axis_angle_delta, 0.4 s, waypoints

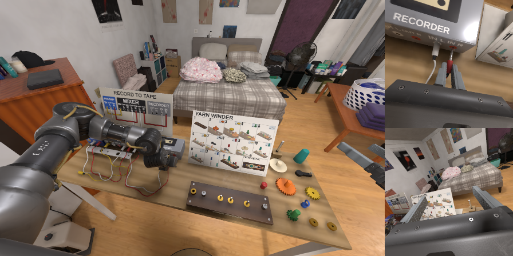R 450 -418 1148, 96 26 -7, 24 -95 -18, 110. L 533 189 826, 50 -6 -86, -6 -100 3, 13. Base. Camera 140 12 1438, 74 11 -66, 15 -99 0

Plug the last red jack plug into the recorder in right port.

right position: 0.0 0.0 0.0
left position: 1.0 -0.1 0.0; rotation: 0.08 -1.00 -0.05 0.1; gripper: 0.0
base: 0.0 0.0 0.0
